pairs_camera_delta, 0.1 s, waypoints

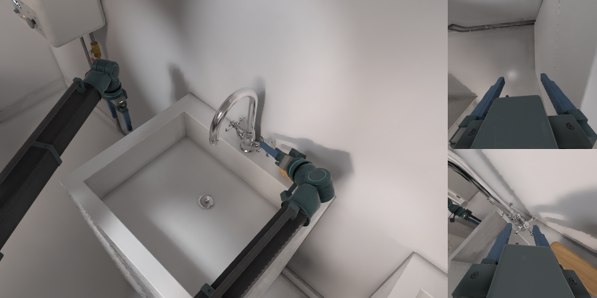R 141 -1 1040, -38 -38 84, 80 33 51, 46. L -375 -103 1268, -2 61 79, 73 56 -41, 80. Camera 1048, 2 -61 -79

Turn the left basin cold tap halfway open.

R: position x=+6 y=-1 z=+3 rotation rx=-1.1 ry=-1.1 rz=+0.6 | L: position x=+0 y=+0 z=+0 rotation rx=+0.1 ry=+0.0 rz=+0.0
